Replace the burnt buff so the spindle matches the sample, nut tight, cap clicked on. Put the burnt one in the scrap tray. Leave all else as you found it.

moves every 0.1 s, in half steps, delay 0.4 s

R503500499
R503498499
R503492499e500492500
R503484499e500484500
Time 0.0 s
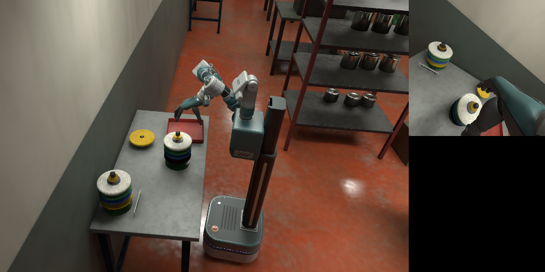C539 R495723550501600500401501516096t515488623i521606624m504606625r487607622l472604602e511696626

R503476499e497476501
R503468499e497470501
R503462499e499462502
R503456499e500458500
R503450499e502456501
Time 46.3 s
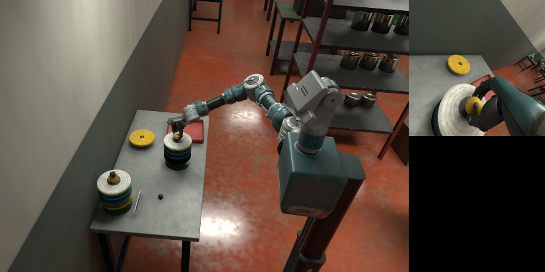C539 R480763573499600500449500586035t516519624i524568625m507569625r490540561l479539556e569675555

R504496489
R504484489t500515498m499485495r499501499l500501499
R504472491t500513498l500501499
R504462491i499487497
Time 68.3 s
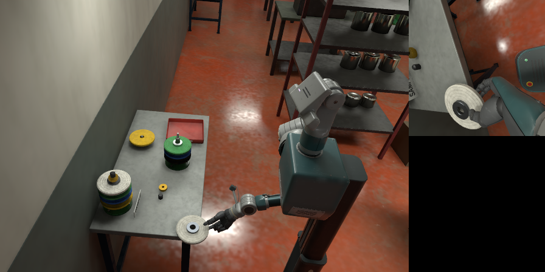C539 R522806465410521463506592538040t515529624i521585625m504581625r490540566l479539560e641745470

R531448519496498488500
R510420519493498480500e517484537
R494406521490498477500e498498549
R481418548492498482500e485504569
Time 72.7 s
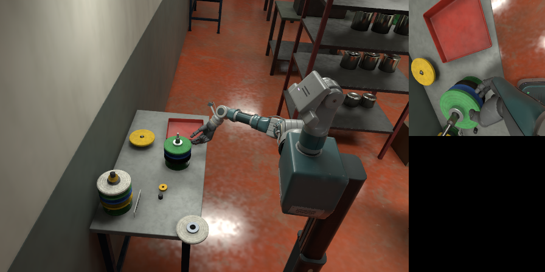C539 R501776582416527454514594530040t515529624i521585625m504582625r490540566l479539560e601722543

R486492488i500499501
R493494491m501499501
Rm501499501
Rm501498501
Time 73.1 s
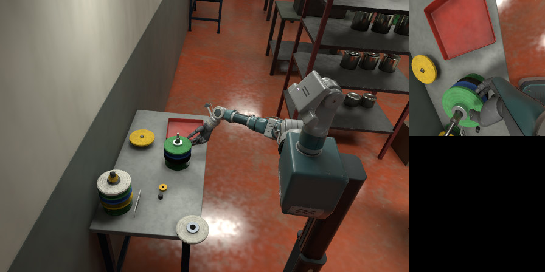C539 R497777579416527454514594530040t515529624i521586625m504582625r490540566l479539560e599723542

Ri500499499
Rt500508500i500493499m500499500
Rt503525493i500487500m500501499
Rt505531487i500492500m500497499
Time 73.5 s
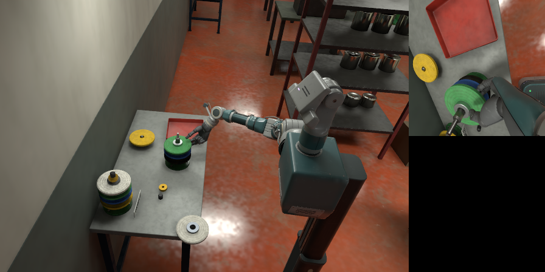C539 R495776578416528454515594530040t515529624i521586626m504582626r490540566l479539560e598723542

Rt506530485i500490500m499489499
Rt505522487i501490500m499491500
Rt505524482i501489500
Rt505525479
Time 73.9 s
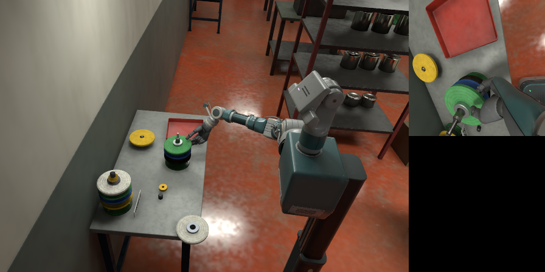C539 R495776578416528454515594530023t516543622i521581626m504581625r490540566l479539560e598723542

Rt504522480i500486499
Rt503520482
Rt502519483i500483499
Rt502518484
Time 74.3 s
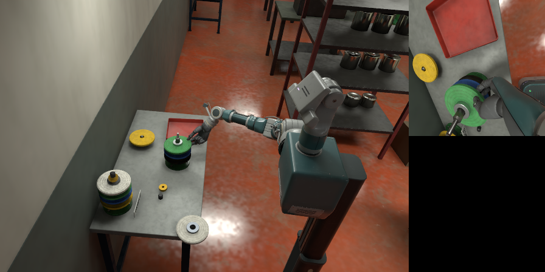C539 R495776578416528454515594530008t520558615i522583626m503579626r490540566l479539560e598723542

hold
hold
R501498496500500506500
R504496495501500513500
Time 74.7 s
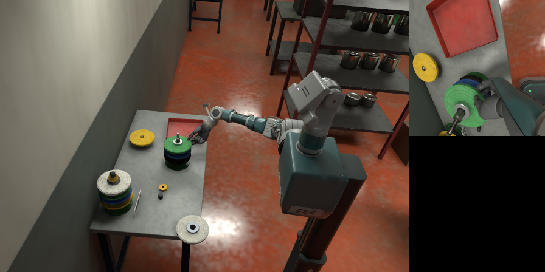C539 R495776578416528454515594530007t520559614i522584626m503580626r490540566l479539560e598723542

R505490493500500517500
R505482493500500515500
R502464494500500511500e514494503
R501448496500500504500
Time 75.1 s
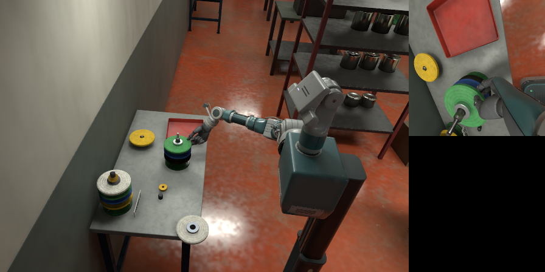C539 R495776578415526454512595530007t520559614i522584626m503580626r490540566l479539560e598723542

R500434496503500499500
R499428493504500495500
R499422493505500493500
R502424490504500491500
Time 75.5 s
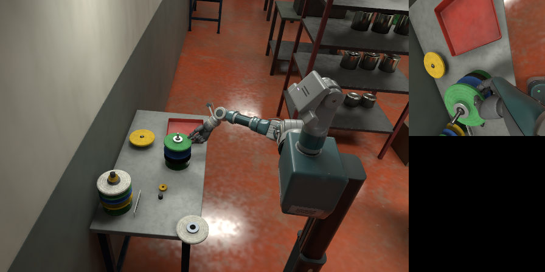C539 R496771578413519454505595530007t520559614i522584626m503580626r490540566l479539560e602725541

R512438470503500493500
R524460445
R538482422
R543498410500500500500
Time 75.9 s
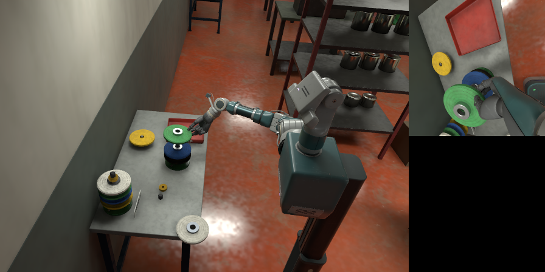C539 R495756577414524455509594533007t520559614i522584626m503580626r490540566l479539560e605717546

R542514407500502500500e558520467
R539524410e555522464
R537538414499502502500e550528457
R534548417499504502500e544532455
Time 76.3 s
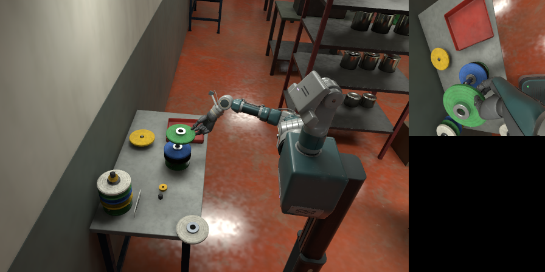C539 R501749565415528456513593534007t520559614i522584626m503580626r490540566l479539560e614713546

R530560421
R526566424499502502500
R525570428499504502500
R523572432500504500500
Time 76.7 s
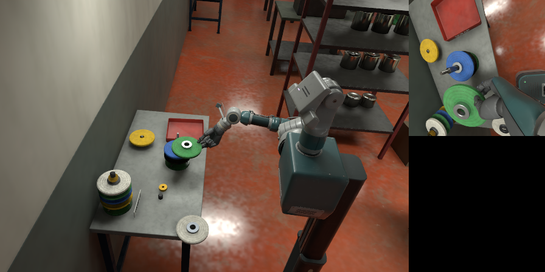C539 R509755546414528458513593534007t520559614i523584626m503580626r490540566l479539560e626718538

R522572434500504500500
R521572433500504500500
R523574432500504500500e518530440
R522572434500504500500e516526440
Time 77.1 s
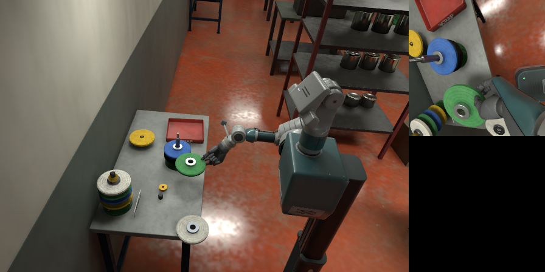C539 R515770531412527461514593533007t520559614i523584626m503580626r490540566l479539560e634726527

R521568437500504500500e514526439
R519562443500504500500e511524442
R515548457e507516455
R510530470e504508474
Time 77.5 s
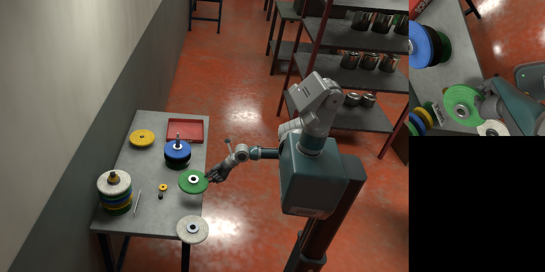C539 R520786517411527463515593533007t520559614i523584626m503580626r490540566l479539560e638734514

R504514484e502502490
Re501500498
R501500498500502500500
hold
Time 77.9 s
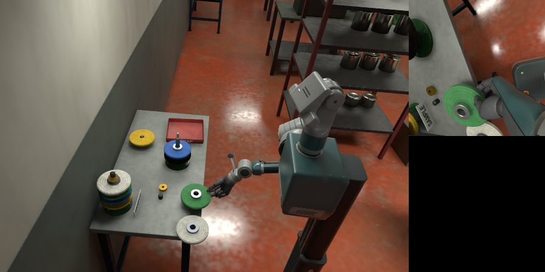C539 R523798506410527465515593533007t520559614i523584626m503580626r490540566l479539560e641739501

R499498497
R498500499
R499512502496500499500
R499524504493500497500
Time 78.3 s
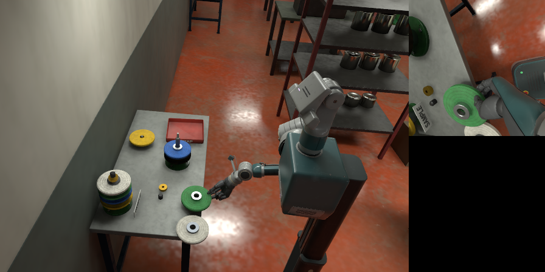C539 R524799505410527466516593533007t520559614i523584626m503580626r490540566l479539560e641740499

R499526504493498497500e487498527
R499524502494498498500e488498523
R500520500e490500513
R499516497e493502506
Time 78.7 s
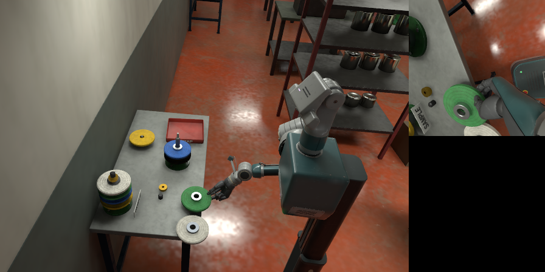C539 R524801505410528465517594531007t520559614i523584626m503580626r490540566l479539560e640740499

R499508497
hold
R501504498499500497500t504518484
hold
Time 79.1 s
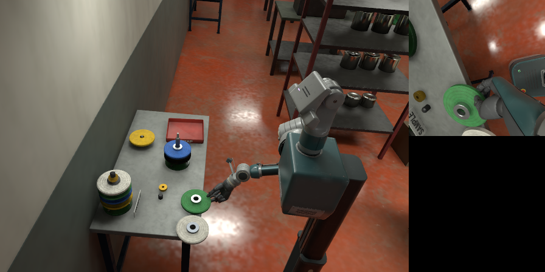C539 R523806506411528464518594528007t520559614i523584626m503580626r490540566l479539560e638740503

hold
Rt499497502i500502500m500500501
Rt498478507i500503500m500501500
Rt499477508i500504500
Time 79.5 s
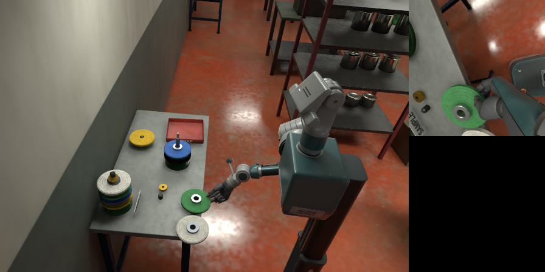C539 R523806506411528464518594528008t520559614i523583627m503580626r490540566l479539560e638740503

Rt499476507m500500499
Rt497481504i499500499m500500499
Rt497491502m500501499
Rt497497501i499499499
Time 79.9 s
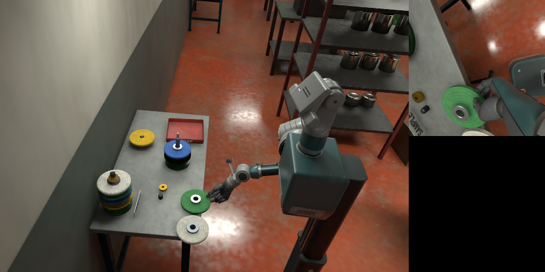C539 R524807506411528464519594528018t519549618i523585627m503580627r490540566l479539560e637740503

Rt499501501i499500500
Ri499500500
hold
hold
